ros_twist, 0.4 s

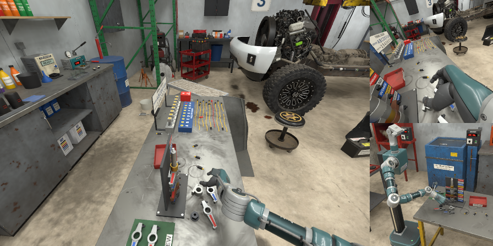R 599 -93 928, 48 60 -64, 79 -62 1, 27, tips 15 18 125, 15 76 126, 6 44 74, -10 40 66, -21 39 60. Base. Camera 142 -4 1508, 84 0 -55, 0 -100 0

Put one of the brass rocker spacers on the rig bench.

twist: {linear: {x: -0.033, y: 0.119, z: 0.184}, angular: {x: -0.01, y: 0.00, z: 0.19}}
gripper: {position: 0.026}
thumb: {thumb_x: 0.000, thumb_y: 0.000, thumb_z: 0.000}
index: {index_x: 0.000, index_y: 0.000, index_z: 0.000}
middle: {middle_x: 0.000, middle_y: 0.000, middle_z: 0.000}
ring: {ring_x: 0.000, ring_y: 0.000, ring_z: 0.000}
little: {little_x: 0.000, little_y: 0.000, little_z: 0.000}
cmd_vel: {linear: {x: 0.000, y: 0.000}, angular: {z: 0.000}}
